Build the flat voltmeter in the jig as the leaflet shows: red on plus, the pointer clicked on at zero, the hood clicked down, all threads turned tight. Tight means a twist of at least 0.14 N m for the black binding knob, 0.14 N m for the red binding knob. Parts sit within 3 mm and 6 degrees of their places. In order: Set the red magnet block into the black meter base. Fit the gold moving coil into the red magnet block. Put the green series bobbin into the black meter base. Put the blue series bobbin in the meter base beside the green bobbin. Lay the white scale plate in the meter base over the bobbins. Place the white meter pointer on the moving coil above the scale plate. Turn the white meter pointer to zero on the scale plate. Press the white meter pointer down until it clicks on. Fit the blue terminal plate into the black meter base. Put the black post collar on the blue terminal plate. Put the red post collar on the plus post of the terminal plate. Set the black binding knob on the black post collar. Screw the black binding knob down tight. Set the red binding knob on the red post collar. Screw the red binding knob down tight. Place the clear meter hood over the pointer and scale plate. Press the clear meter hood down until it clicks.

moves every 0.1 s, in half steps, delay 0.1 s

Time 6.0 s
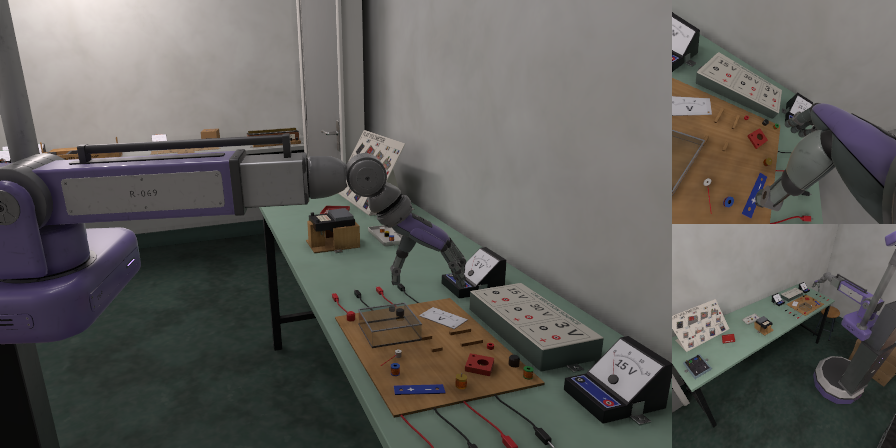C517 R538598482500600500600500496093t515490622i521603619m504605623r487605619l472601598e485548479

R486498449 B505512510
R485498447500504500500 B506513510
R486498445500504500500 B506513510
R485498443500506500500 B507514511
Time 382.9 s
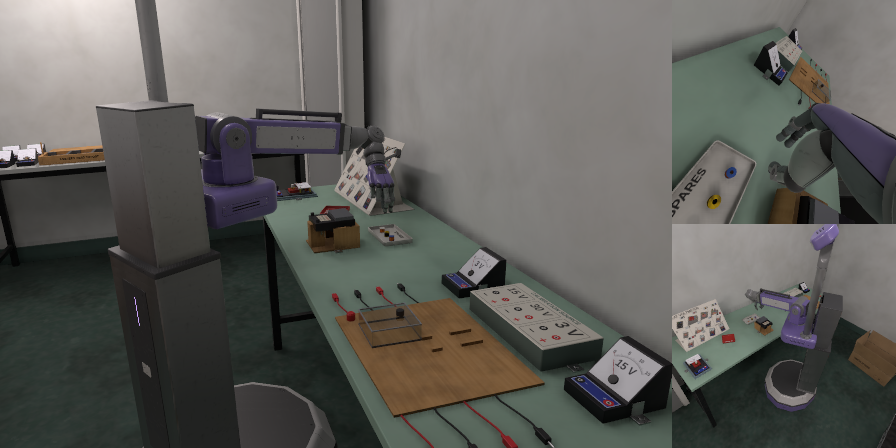C517 R540615655499600500514500401031t515524621i524571623m506571623r492531578l482532570e510562671

R530500362499524498500
R521498361499522498500
R512498361497524499500
R504498358498526501500
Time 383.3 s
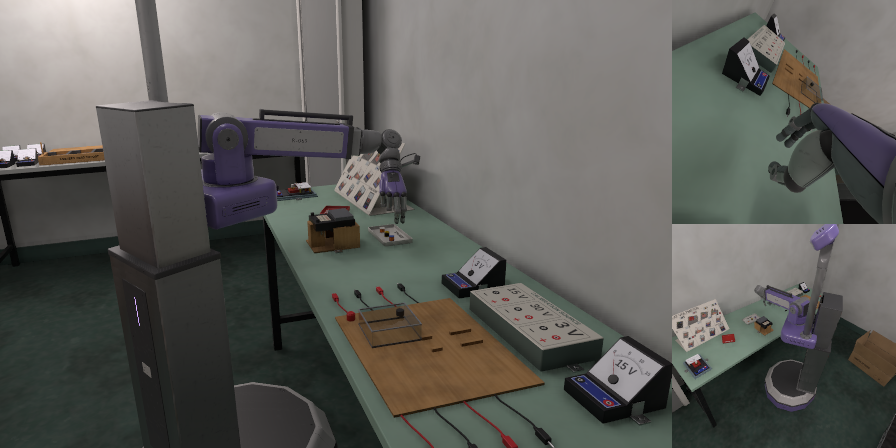C517 R545615627500600501497501400031t515524621i524571623m506571623r492531578l482532570e518562649

R496500359498526501500
R486500362497526499500
R475498362497530499500
R465498364497532499500
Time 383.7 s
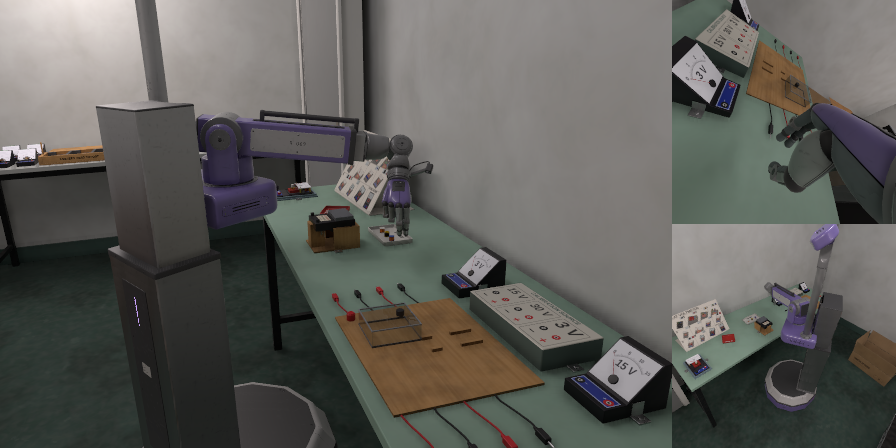C517 R542615599500600501478501402031t515524621i524571623m506571623r492531578l482532570e520562627

R455498367498534501500
R445504373498534501500
R437514379498536501500
R430526382498536501500
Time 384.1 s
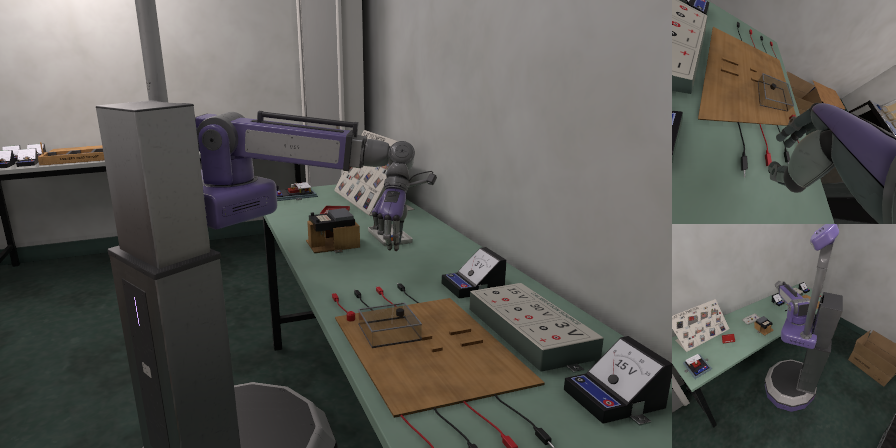C517 R532616573500600501455501411031t515524621i524571623m506571623r492531578l482532570e517563605

R426536389498536501500
R421542393498536501500
R422546399498536501500
R427548406498536501500
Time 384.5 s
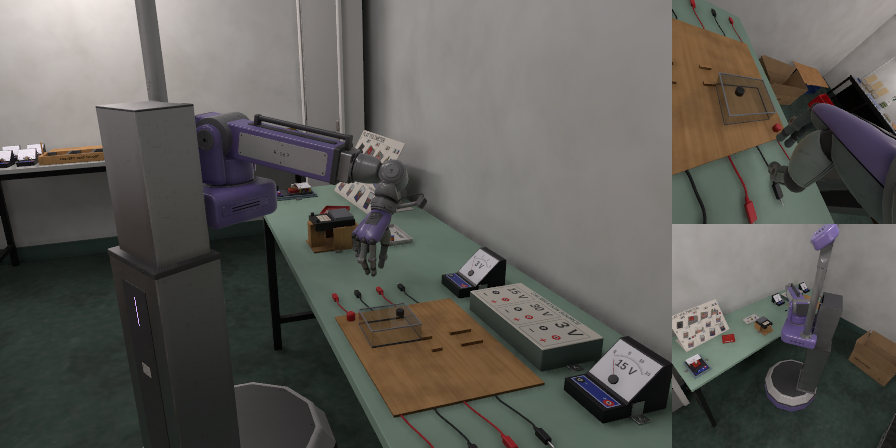C517 R517625551500600501434501425031t515524621i524571623m506571623r492531578l482532570e510569585

R438544420498532501500
R449538435498526501500
R464526455498518501500
R478516470499512503500
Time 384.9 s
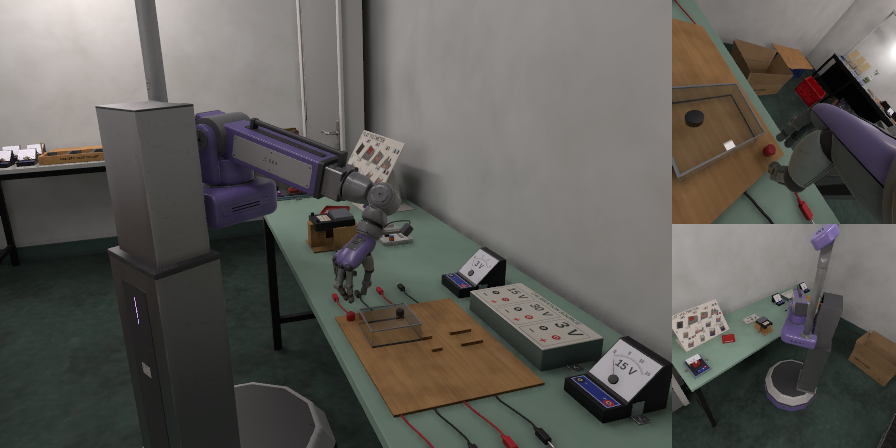C517 R506633537501600500421501438031t515524621i524571623m506571623r492531578l482532570e505576571

R489508485
hold
hold
hold
hold
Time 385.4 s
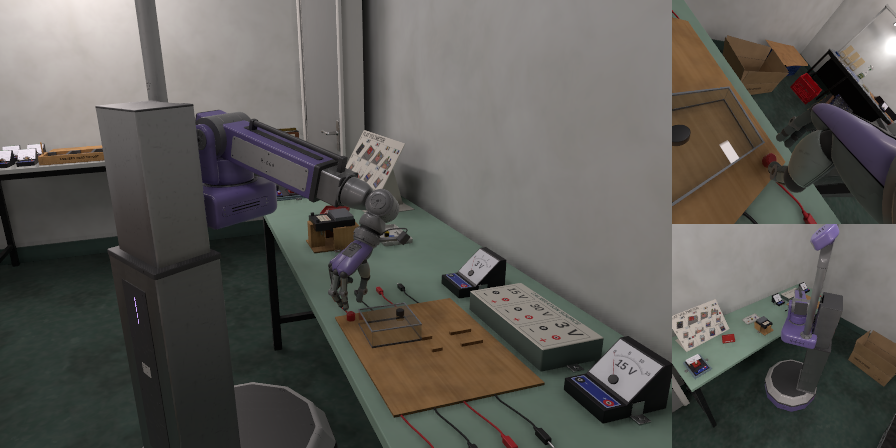C517 R504634535499600500420500441031t515524621i524571623m506571623r492531578l482532570e505577569

hold
R500500504
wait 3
R501504502
R500510504
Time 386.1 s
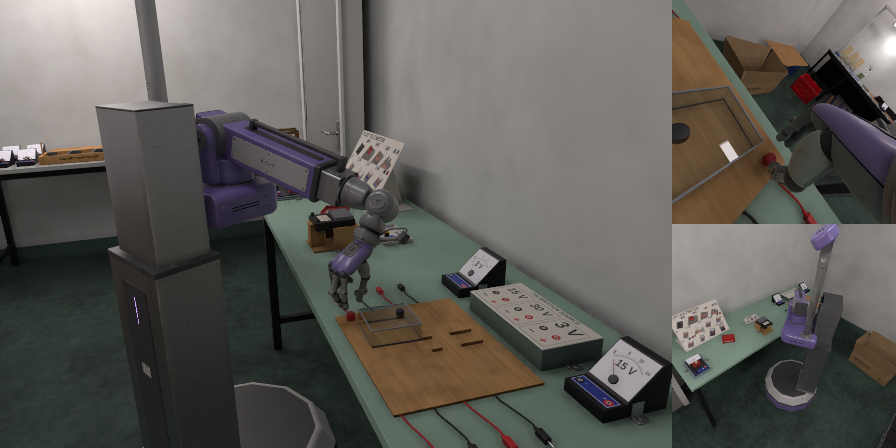C517 R504634536499600500420500441031t515524621i524571623m506571623r492531578l482532570e505578569

R501520506
R498528505499500498500
R500532504
R499528503
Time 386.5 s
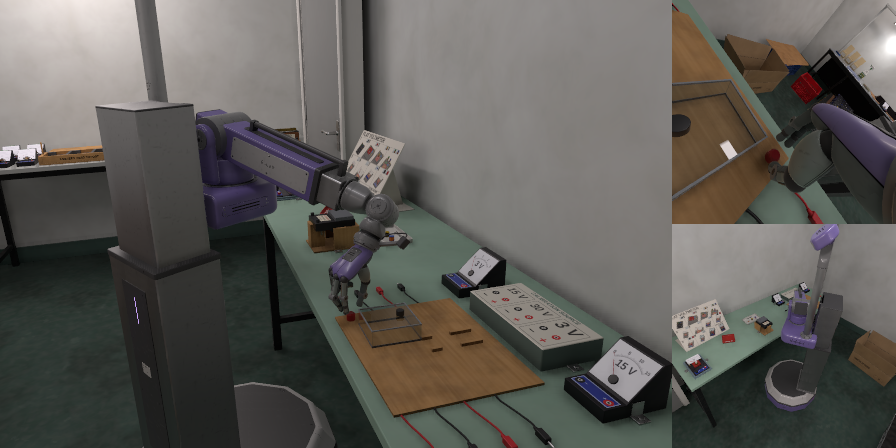C517 R504639536500600500420500441031t515524621i524571623m506571623r492531578l482532570e505582570

R501520502
R500510500
hold
hold
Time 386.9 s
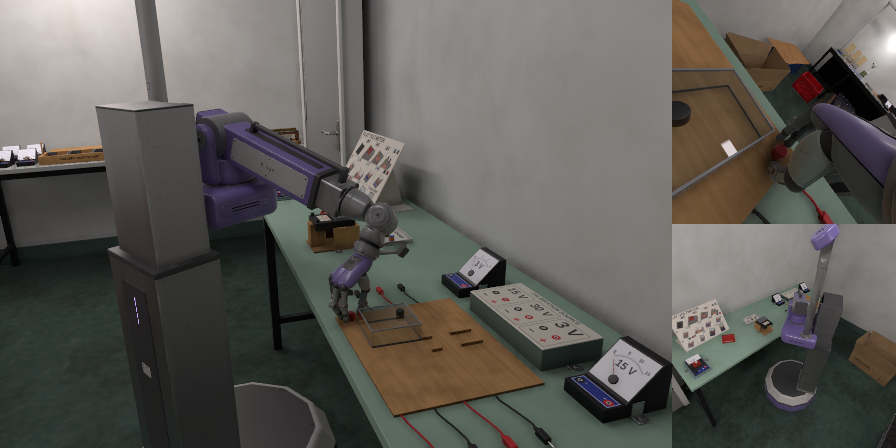C517 R504643537500600500420500441031t515524621i524571623m506571623r492531578l482532570e505584570

Rt500501500i500498500m500499500
Rt500504500i500495500m500496500
hold
Rt500504500i500495500m500496500
Rt500503501i500495500m500496501
